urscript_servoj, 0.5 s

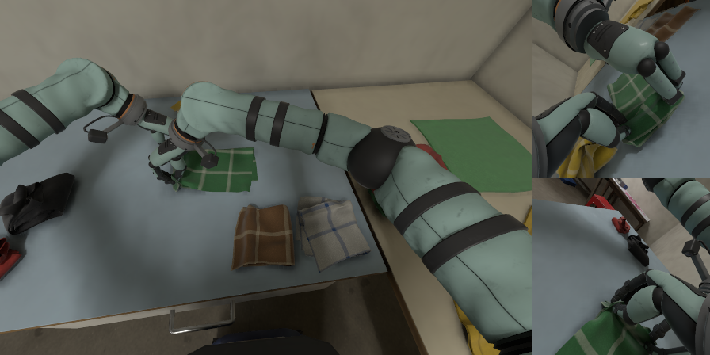R joints 95 17 -65 70 111 -69 -9, 523 163 159, 0 2 -100, -6 100 2, 0, tips 11 37 102, 20 45 104, 4 47 104. L joints 80 58 -58 78 135 -79 -35, 606 169 159, 0 -3 -100, -6 100 -3, 0, tips 13 -37 102, 16 -49 104, 4 -46 103. Torso joints 127. Base. Head -5 38. Camera 229 -6 566, 57 -7 -82, -8 -100 3
servoj([1.6560, 0.2982, -1.1371, 1.2218, 1.9410, -1.1966, -0.1523]) # right
rq_move(255) # right
set_thumb([0.011, 0.037, 0.102]) # right
set_index([0.020, 0.045, 0.104]) # right
set_middle([0.004, 0.047, 0.104]) # right
servoj([1.4005, 1.0151, -1.0037, 1.3648, 2.3591, -1.3779, -0.6092]) # left
rq_move(255) # left
set_thumb([0.013, -0.037, 0.102]) # left
set_index([0.016, -0.049, 0.104]) # left
set_middle([0.004, -0.046, 0.103]) # left
set_torso([0.127])
set_base([0.000, 0.000, 0.0000])
set_head([-0.0869, 0.6644])

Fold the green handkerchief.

servoj([1.7492, 0.3469, -1.1076, 1.2843, 2.0202, -1.2702, -0.0542]) # right
set_thumb([0.017, 0.060, 0.089]) # right
set_index([0.017, 0.029, 0.095]) # right
set_middle([0.004, 0.038, 0.100]) # right
servoj([1.5041, 1.0741, -1.0167, 1.4145, 2.4417, -1.4428, -0.5127]) # left
set_thumb([0.017, -0.061, 0.089]) # left
set_index([0.017, -0.028, 0.095]) # left
set_middle([0.004, -0.039, 0.100]) # left
set_base([0.000, 0.000, -0.0002])
